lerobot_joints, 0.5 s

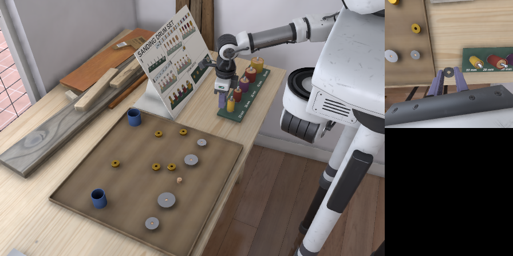R joints 98 105 -96 131 -83 75 18, 543 -202 129, 0 0 -100, 22 -98 0, 25. Torso joints 619. Base. Camera 196 713 952, 32 -63 -70, -89 -46 1
{"j1.pos": 98.4, "j2.pos": 104.7, "j3.pos": -96.5, "j4.pos": 130.7, "j5.pos": -82.7, "j6.pos": 75.5, "j7.pos": 17.9, "grip.pos": 23, "t1.pos": 619.1, "forward.pos": 0.0, "left.pos": 0.0, "turn_left.pos": 0.0}

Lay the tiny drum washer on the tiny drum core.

{"j1.pos": 103.0, "j2.pos": 102.3, "j3.pos": -100.3, "j4.pos": 120.4, "j5.pos": -84.5, "j6.pos": 75.0, "j7.pos": 2.9, "grip.pos": 0, "t1.pos": 619.1, "forward.pos": 0.0, "left.pos": 0.0, "turn_left.pos": 0.0}
